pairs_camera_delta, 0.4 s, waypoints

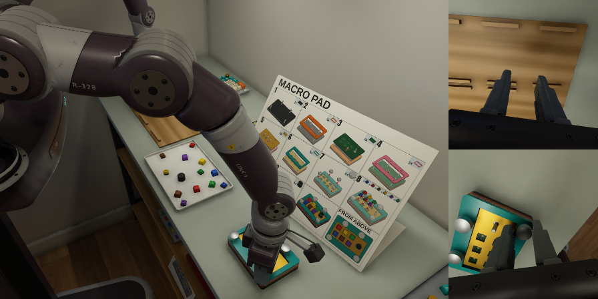R 82 249 707, 0 78 63, -38 58 -72, 28. L -253 -240 1200, 0 78 62, -41 -57 72, 36. Base. Camera 683, -1 -78 -63

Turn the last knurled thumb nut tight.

R: position x=+0 y=+1 z=+0 rotation rx=+0.0 ry=+5.1 rz=+4.3 grip=-14 | L: position x=+0 y=+0 z=+0 | base forward=+0 left=+0 turn_left=+0.0
